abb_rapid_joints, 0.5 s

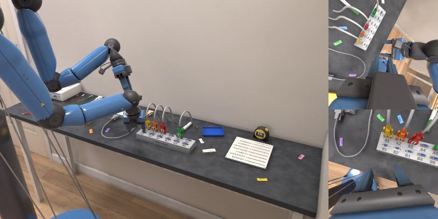R joints -29 13 77 20 -75 127, 475 92 913, 7 42 -91, 98 -18 0, 58. L joints 9 -1 123 30 -107 -10, 452 168 1076, 27 -44 -86, -29 -89 36, 24. Torso joints 830. Base. Camera 465 -1062 1610, 11 88 -46, 99 -14 -2
T_ROB_R: MoveAbsJ [-29.4,13.1,77.3,19.8,-74.8,127.2], vmax, fine, tool0;
T_ROB_R: g_MoveTo 58.0;
T_ROB_L: MoveAbsJ [8.9,-1.2,123.3,29.5,-107.0,-10.1], vmax, fine, tool0;
T_ROB_L: g_MoveTo 23.8;
Set_torso [830.2];
Set_base [0.0,0.0,0.0];

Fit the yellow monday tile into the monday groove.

T_ROB_R: MoveAbsJ [-29.3,13.3,77.0,19.9,-74.7,127.1], vmax, fine, tool0;
T_ROB_L: MoveAbsJ [8.8,-1.0,123.0,29.4,-107.0,-10.0], vmax, fine, tool0;
Set_base [39.6,-24.7,0.0];
